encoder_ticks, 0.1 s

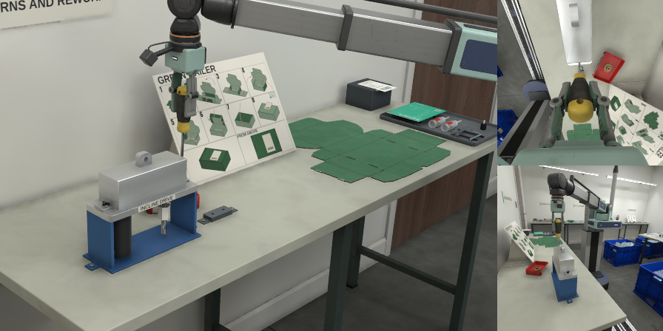R joints 48 97 195 195 0 -97 134, 612 -631 1073, 0 0 -100, -4 -100 0, 31. Torso joints 704. Camera 1678 520 1581, -69 -62 -38, -68 73 5
2598,3154,195,195,2048,945,3573,31,704

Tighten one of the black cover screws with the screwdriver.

2598,3153,196,196,2048,945,3580,27,704
